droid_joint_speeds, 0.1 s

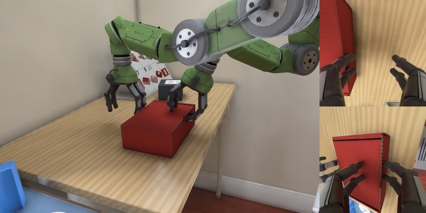R joints -44 -34 37 110 125 115 2, 367 -24 82, 43 0 -90, -90 0 -43, 45, tips 18 -29 146, 18 32 146, -18 32 147, -18 -28 146. L joints -23 21 35 44 43 -124 -113, 565 -9 73, 0 1 -100, 100 1 0, 86, tips 19 53 147, 18 -49 147, -18 -50 147, -18 53 147. Torso joints 724. Base. Camera 154 637 357, 38 -86 -35, -92 -39 -3

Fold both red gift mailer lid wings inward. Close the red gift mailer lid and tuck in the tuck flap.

[0.01, 0.02, 0.01, -0.02, 0.00, 0.01, -0.02, 0.67, 0.000, 0.000, 0.000, 0.000, 0.000, 0.000, 0.000, -0.015, 0.004, 0.000, 0.000, 0.000, 0.00, 0.01, -0.01, -0.01, 0.00, 0.00, -0.01, 0.27, 0.000, 0.000, 0.000, 0.000, -0.015, 0.005, 0.000, 0.000, 0.000, 0.000, 0.000, 0.000, -0.002, 0.000, 0.000, 0.00]
